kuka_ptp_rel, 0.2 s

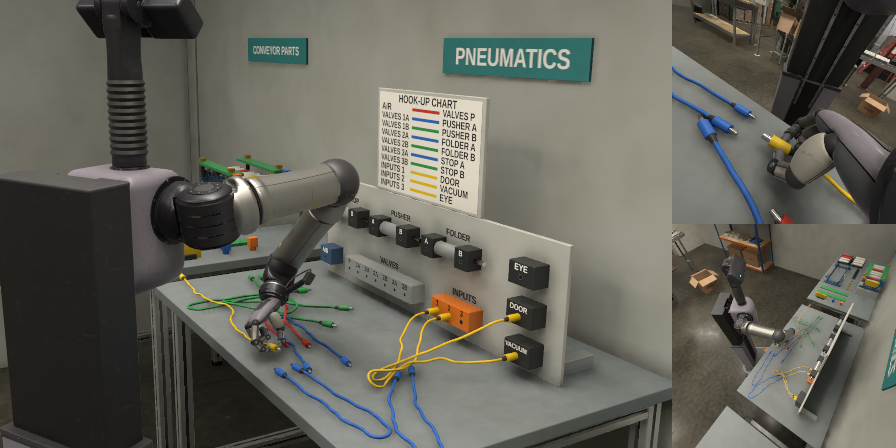R joints 101 24 39 103 132 75 82, 291 -132 866, -18 -47 -87, -94 35 0, 2, tips 15 28 90, 16 48 92, 5 38 53, -8 36 47. Torso joints 826. Base. Camera -937 -1004 1488, 84 49 -23, 51 -86 1

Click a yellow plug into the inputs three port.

PTP_REL {A1 4.52, A2 3.82, A3 -1.13, A4 4.59, A5 -0.22, A6 1.39, A7 -0.01}
GRIP(0.0)
